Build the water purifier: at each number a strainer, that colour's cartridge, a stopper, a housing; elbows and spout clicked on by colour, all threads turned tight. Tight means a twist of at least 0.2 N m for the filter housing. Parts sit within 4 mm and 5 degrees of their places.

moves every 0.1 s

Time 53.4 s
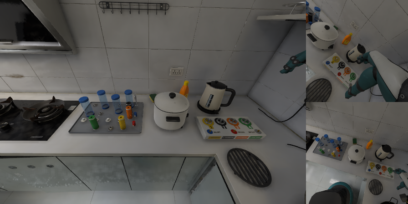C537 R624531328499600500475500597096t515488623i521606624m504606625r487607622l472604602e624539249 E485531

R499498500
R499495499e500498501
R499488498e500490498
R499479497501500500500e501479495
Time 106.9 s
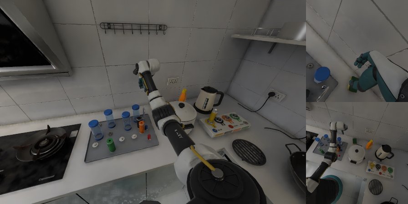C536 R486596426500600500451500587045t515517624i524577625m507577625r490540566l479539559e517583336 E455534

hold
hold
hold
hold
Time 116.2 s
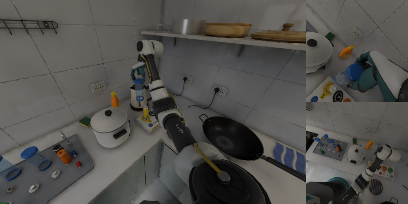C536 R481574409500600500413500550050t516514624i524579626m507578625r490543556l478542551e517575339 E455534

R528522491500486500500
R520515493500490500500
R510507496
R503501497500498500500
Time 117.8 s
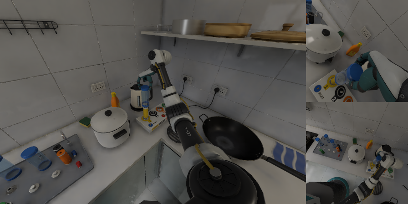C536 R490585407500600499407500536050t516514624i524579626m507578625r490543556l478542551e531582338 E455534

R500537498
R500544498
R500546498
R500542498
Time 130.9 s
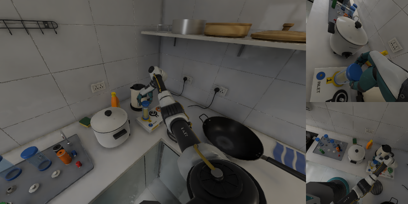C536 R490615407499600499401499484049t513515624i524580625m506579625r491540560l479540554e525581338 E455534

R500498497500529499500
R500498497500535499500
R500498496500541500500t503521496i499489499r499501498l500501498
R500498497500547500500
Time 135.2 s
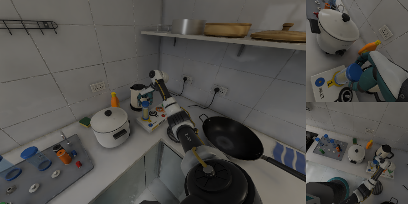C536 R490615407499600499400499505056t515511625i524582625m506582625r490540566l479539560e534590335 E455534

hold
hold
hold
hold
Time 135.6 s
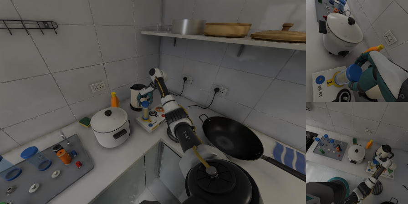C536 R490615407499600499400499498056t515511625i524582625m506582625r490540566l479539560e530587336 E455534

R500499498501494500500t500504500i500495500m500495500
R500499498501487500500
R500498498500482500500t500504500i500495500m500495500
R501498499500481500500t500504500i500499500m500499500
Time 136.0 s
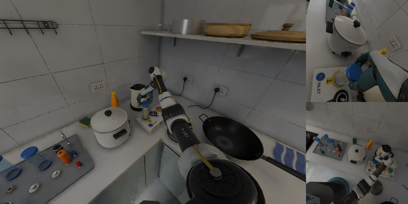C536 R490615407499600499402499481052t515512625i524580626m506579625r490540566l479539560e526582338 E455534

R501498498500483500500t500512499i500495500m500496499r500500498l500501498
R501498497500488500500t500520497i499491499m500492498r500500497l501500497
R501498496500494500500t500520497i499489499m500491498
Rt500520496i499487498m500489497r500500497l501501497
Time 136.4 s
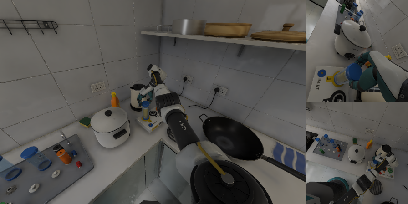C536 R490615407498600498405498468050t515515625i524581626m506579625r490540563l479539557e518568340 E455534

R501498496501502499500r500500497l501500497
R501498496501508499500
R501498496500513499500m500490498r500500497l500500498
R501498496500517500500
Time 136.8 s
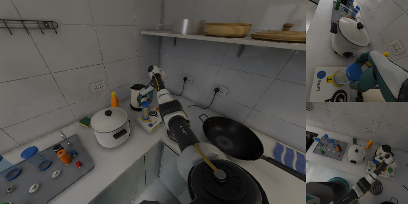C536 R490615407499600499402499478049t513515624i524580625m506579625r491540560l479539554e523577339 E455534

R501498497500522500500t503520496r500500497l500500498
R501498497500530500500
R501498497500536500500t504520497r499501498l500501498
R500498496500542500500
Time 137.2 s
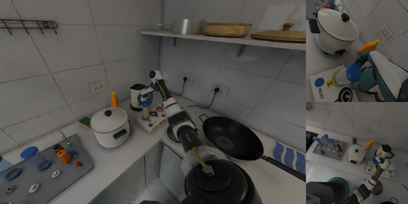C536 R491615407499600499402499517049t513515624i524580625m506579625r490540558l479540552e535591334 E455534

R500498496499548499500
R500498496499553499500t504521497r500501499l500501499
R499498497500555500500
R499498497500557500500
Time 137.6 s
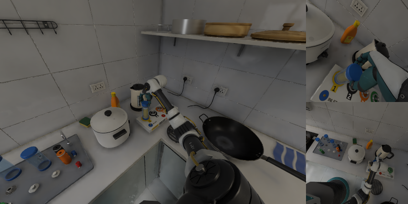C536 R490615407499600499434500575049t514515625i524580625m506579625r490541556l478541551e542601328 E455534

R499498497500557500500t505521496r500502499
R499498498499558499500
R499498498499558499500
R499498498499558499500
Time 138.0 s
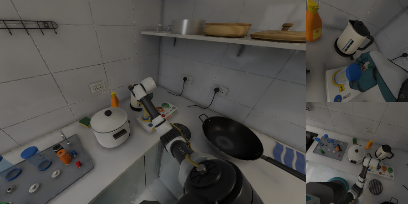C536 R491615407498600499503501600049t515515625i524579625m506578625r490543556l478541551e526609323 E455534

R499498498499557499500
R499498499499557499500
R498498499499557499500
R498497499500551499500
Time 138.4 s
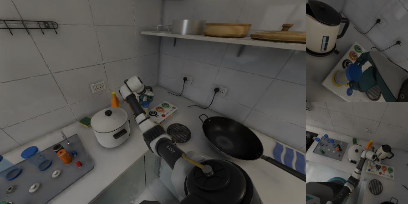C536 R491615407499600499570502572049t515514625i524579625m506578625r490543556l478541551e507603323 E455534

R499497499500541499500
R499497499500527499500
hold
hold
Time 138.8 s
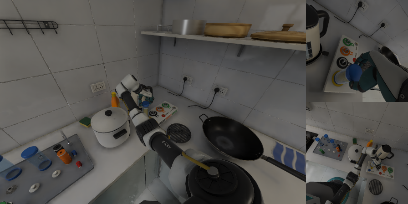C536 R491615407500600499588501547049t514514624i524579625m506578625r490543556l478541551e498595325 E455534

R500497500500501501500
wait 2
Rt503517498i499492499m500494499
R500497500500499500500t501506500i500497500m500498500
R500497500500498500500t500499500i500501500m500501500
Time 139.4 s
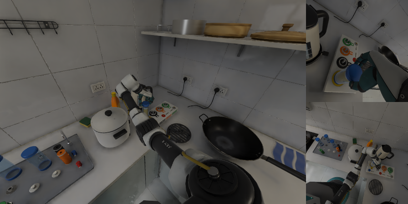C536 R491615407500600499588501547050t514513625i524579625m506578625r490543556l478541551e498594326 E455534

R499497499500495501500t500497500i500503500m500503500
R499497499501486501500i500503500m500503500
R500498499501475501500
R501498498500462500500i500501500m500501500
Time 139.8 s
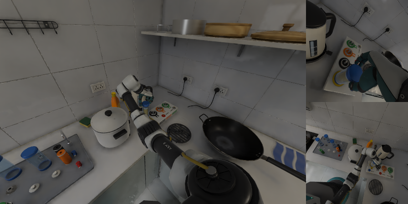C536 R491615407499600499579501561056t514511625i524582625m506581625r490543556l478541551e501599324 E455534

R501498498500452501500t500499500r500500501l500500501
R500498498501447501500r500499502
R500498499501445501500t501500500l501498503
R499498498501445500500t501501500r500498506l501498505
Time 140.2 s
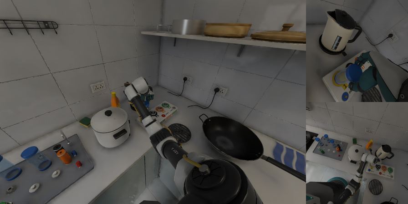C536 R491615407499600499525501597057t514510625i524582625m506581625r490542557l478541552e517608323 E455534

R499498498500446500500m501501500r500499504l500499503
R499498498500446501500l500500502
R500497499500446502500r500500502l500500502
R500498499500445502500
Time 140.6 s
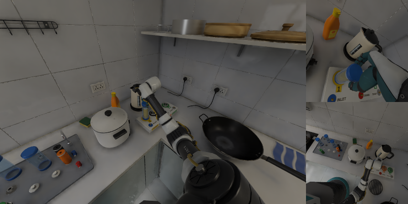C536 R490615407500600499455501589057t515511625i524582625m507582625r490541562l478540556e537606326 E455534

R500498499500445501500r500500502
R500498499500447501500r500500502l500500502
R500497499500448502500
R501497499500452502500r500500502
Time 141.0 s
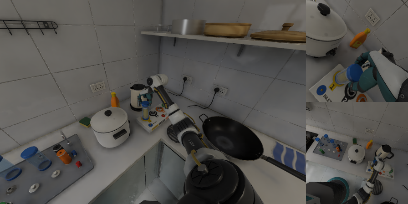C536 R490615407500600499408501539057t515511625i524582625m507582625r490541564l478539558e540596331 E455534

R501497499500456501500l501500501
R500498498500471501500r500499501
R499498497500486500500
R501498497501497500500
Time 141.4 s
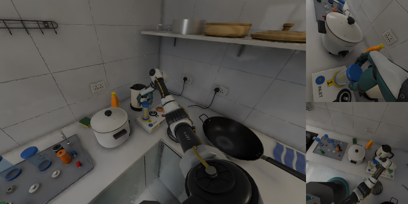C536 R490615407499600498400499498057t515511625i524583625m507582625r490540566l479539559e531587336 E455534

R501497498
hold
R500498499500497500500t500505500i500495500m500495500
R500499499500491500500
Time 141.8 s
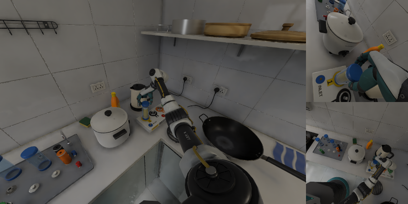C536 R490615407499600499400499497056t515511625i524582625m507582625r490540566l479539559e530587336 E455534

R500498498500485500500i500499500m499500500
R500498498500483500500i500499500m500499500
R501498498501482500500t500511499i500495500m500496499r500501498l500500499
R500498497501485500500t500517497i499490499m500491498r500500497l500500497
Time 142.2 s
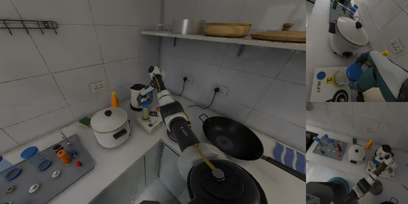C536 R490615407499600499403498476052t516514625i524581625m506581625r490540565l479539559e523578339 E455534

R500498497500490500500t500520497i499488499m500490498
R500498497500495500500i499487499m500489498r500500497
Rt500520496m500489498r500500497l501501498
R501498497501503499500l501501498
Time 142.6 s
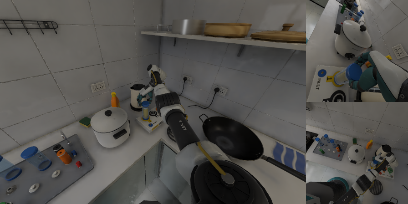C536 R490615407499600499406498467050t516515625i524580626m506579625r491540562l479539556e518568340 E455534

R501498497500510499500r500500497l501501498
R501498497500515500500l500500498
R501498497500517500500r499500497l500500498
R501498497500522500500
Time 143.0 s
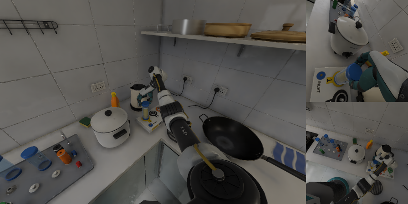C536 R490615407499600499402499482050t515515624i524580626m507579625r491540559l479540553e525581338 E455534

R501498497500530499500r499501498l500501498
R500498497500536499500
R500498497500542499500
R500498497500548500500
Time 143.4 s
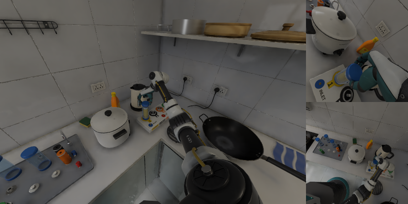C536 R490615407500600499403500526050t514515624i524580626m507579625r490541557l479541552e538594333 E455534

R500498497500553500500t503521496r500502499l500501499
R499498497500555500500
R499498498499556499500
R499498498499557499500
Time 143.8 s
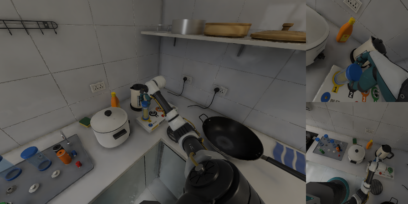C536 R490615407499600499443500582050t514515624i524580626m507579625r490543556l478542551e540604326 E455534

R499498498499557499500
R499498498499557499500
R499498498499557499500
R499498499498557499500
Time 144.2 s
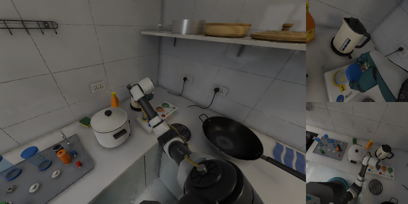C536 R491616407498600500515501599050t515514624i524579626m507578625r490543556l478542551e521609323 E455534

R499498499498557499500
R499498499498557499500
R499498498499550499500
R499498499499539499500t504522496i499491498m500492498
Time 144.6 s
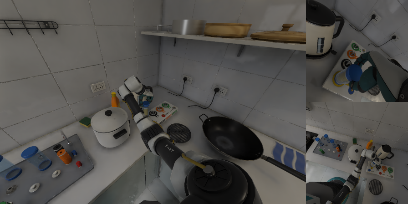C536 R491616407499600500576501565050t514513624i524578626m506578625r490543556l478542551e503600324 E455534

R500498499499524500500
R500497499498512500500
hold
hold
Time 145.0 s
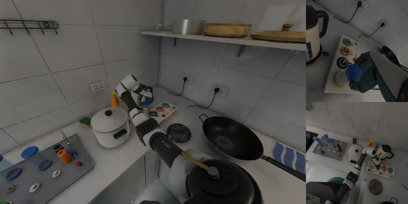C536 R491616407500600499589501546050t514513624i524578625m506578625r490543556l478542551e498594326 E455534

Rt505522497m500493499
Rt502510499i499496499m500497499
R500497499500499501500t500499500i500501500m500501500
R500497499500497501500t500498500i500502500m500502500
R500498499499494500500t500497500i500503500m500503500
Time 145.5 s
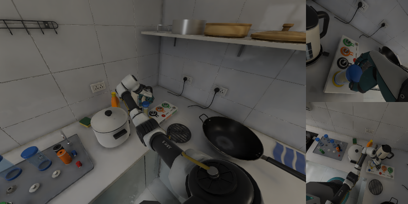C536 R491615407499600500588501548054t513510624i524580625m506579625r490543556l478542551e499595325 E455534

R499498498499486500500
R499498498499475500500
R500498497500462501500r500499501l500499501
R501498498500452501500t501501500m500501500r500497503
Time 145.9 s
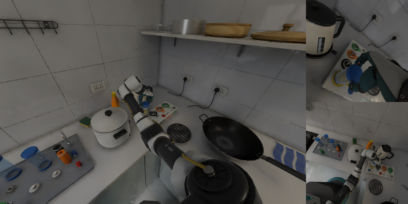C536 R491616407499600499564502576057t514509624i524582625m506581625r490542556l478542551e504601324 E455534

R500498498501447501500i500501501r500498506l501498505
R500498499501446501500t501502500r500499504l500499503
R499498498501445501500r500500503l501498506
R500498498500445500500r500500502
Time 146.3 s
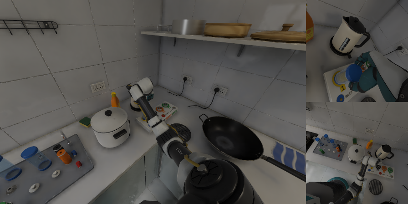C536 R491616407499600499498501600057t515511624i524583626m506582625r490540561l478539556e522609323 E455534

R499498498500445501500r500500502l501499504
R499498498500445501500r500500502
R500498498500445501500r500500502
R500498499500446501500r500500502
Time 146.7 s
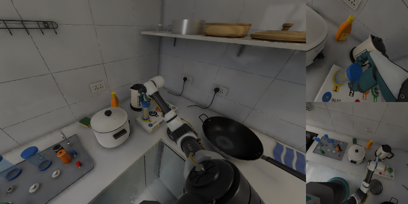C536 R490616407501600499433501574056t515511624i524583626m506582625r490540564l479539559e540604327 E455534

R500497499500447502500r500500502
R500497499500448502500m500500501
R501497500500452501500
R500498499500456501500
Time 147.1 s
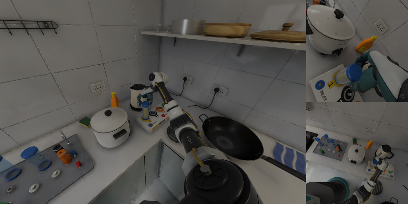C536 R490616407500600499401500517057t515511624i524583626m506583626r490540566l479539559e537594333 E455534

R499498498500470501500
hold
hold
hold
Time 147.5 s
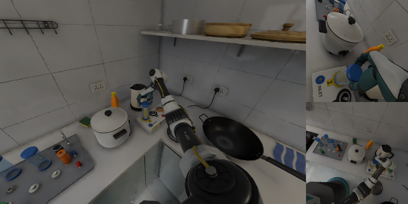C536 R490616407499600499400499498057t515511624i524583626m506583626r490540566l479539559e531587336 E455534

hold
R500498499500494500500t500505500i500496500m500494500
R500498499500487500500
R500498498500483500500t500505500i500496500m500499500
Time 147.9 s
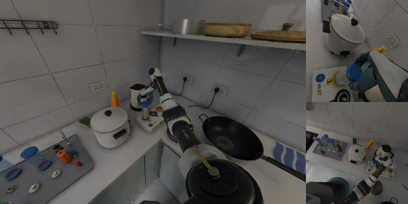C536 R490616407499600498401499488052t515513624i524581626m506580626r490540566l479539559e528585337 E455534

R501498498501482500500i500498500m500498499
R501498497501483500500t500512499i500495499m500494498r500500498l500501498
R501498497500487500500t500519497i499491499m500490497r500500497l501500497
R500498496500493500500t500520497i499489499m500489498
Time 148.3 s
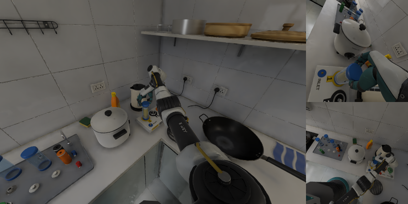C536 R490616407499600498405499469050t516515624i524581625m506580625r490540563l479539557e520572340 E455534

Rt500520497i499488499m500488498r500500497l501500498
R501498496r500500497l500500498
R501498497500506500500t500520496l500500498
R501498497500512499500r500500497l500500498
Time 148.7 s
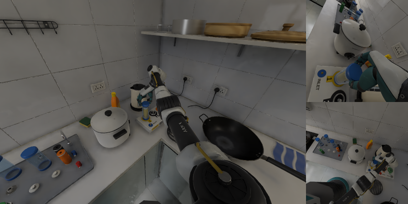C536 R490616407499600499404499472050t515515624i524580626m507579626r490540561l479539555e520571340 E455534

R501498496500516499500
R501498496500519500500r500501497l500501498
R501498497500526500500
R501498497500533500500
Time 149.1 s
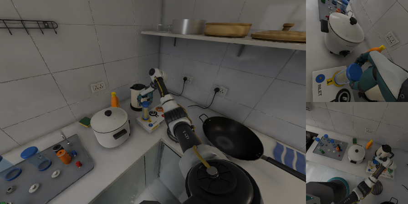C536 R491616407499600499400499500050t514515624i524580626m507579626r490541558l479540553e530586336 E455534

R501498497500540500500t503521496r500501499l500501499
R500498497500546500500
R500498497500551499500
R499498497499554499500t504520496r499501499l500501499
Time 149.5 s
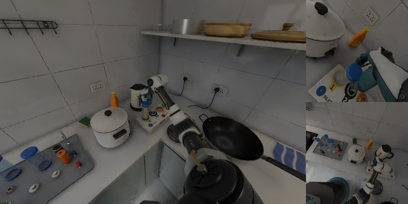C536 R490616407500600499417500556049t514515624i524580626m507579626r490541557l478541552e542598330 E455534

R499498497499556500500
R499498498500558500500
R499498498500558499500
R499498498499557499500
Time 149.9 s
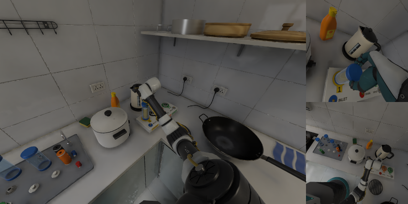C536 R490616407498600499478501597050t515515624i524580626m507579626r490542556l478542551e534607324 E455534

R499498499499557499500
R500498499499557499500
R499497498499557498500
R499497498499557499500
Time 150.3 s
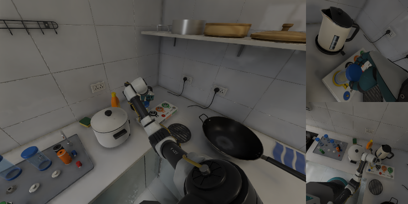C536 R491616407499600499549501587050t515514624i524579626m507578625r490542556l478542551e513607322 E455534

R499497499499555499500
R499497499499546499500
R500497499499533499500i499491499m499491498r500501499
R500497499500518499500
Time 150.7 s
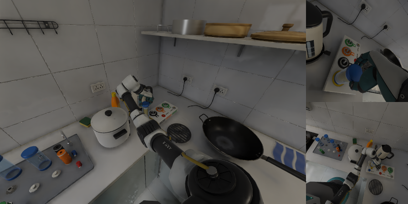C536 R491616407499600499587501549050t514514624i524579626m506578625r490542556l478542551e500596325 E455534

R500497499500507500500
hold
Rt504523497
Rt504521497i499492499m500492498
Rt502510499i500496499m500496499
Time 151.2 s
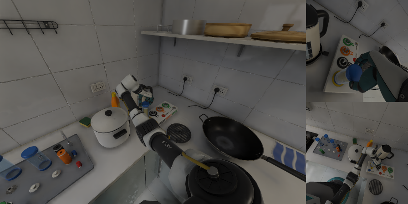C536 R491616407500600499588501547050t515514624i524579626m506578625r490543556l478542551e499595325 E455534

Rt499500500i500501500m500501500
R500497499500499500500t500498500i500502500m500502500
R500497499500497500500t500497500i500503500m500503500
R500498499500490500500
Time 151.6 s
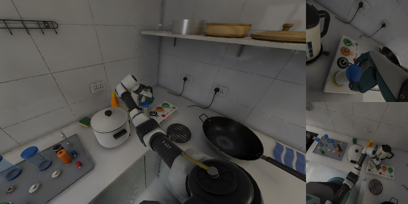C536 R491616407500600499587501549055t514511624i524581625m506580625r490543556l478542551e499595325 E455534

R500498499500480501500m500502500
R500498498500467501500r500500501l500500501
R501498498500456501500t500501500r500499504l501498503
R500498498500448500500r500497505l501497504
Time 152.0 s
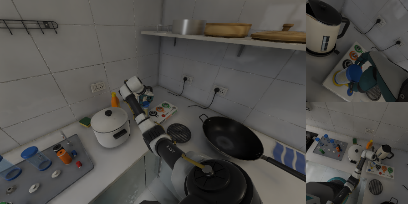C536 R491616407499600498556502583057t514510624i524582625m506582625r490542558l478541553e506603323 E455534

R500498498501446500500m501501500r500498506l500499504
R500498498501446501500r500499503l500499502
R500498498501446501500t501501500r500499503l500500502
R500498498500445501500r500500502
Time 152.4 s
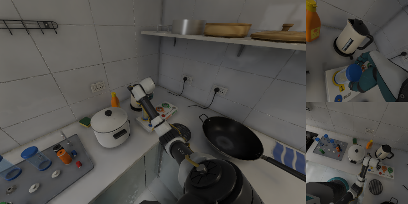C536 R491616407500600499488501599056t515511624i524582625m507582625r490540563l478539556e525609323 E455534

R499498498500445501500r500500502l500500503
R500498499500445501500r500500502l501500502
R500498499500446502500r500500502
R500497499500447502500l501500501
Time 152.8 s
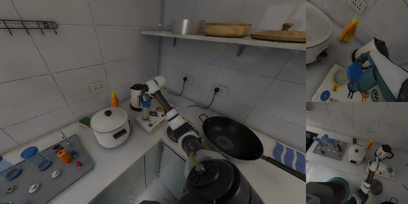C536 R490616407500600499425501567056t515511624i524582625m507583625r490540565l479539558e541602327 E455534

R500497499500448502500
R501497500500450501500l500500501
R501498499500453501500
R499498498500464501500
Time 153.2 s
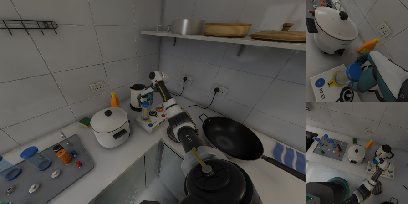C536 R490616407499600498400499509057t515511624i524583625m507583625r490540566l479539559e535592334 E455534

R499498497500480501500
hold
hold
R501497498
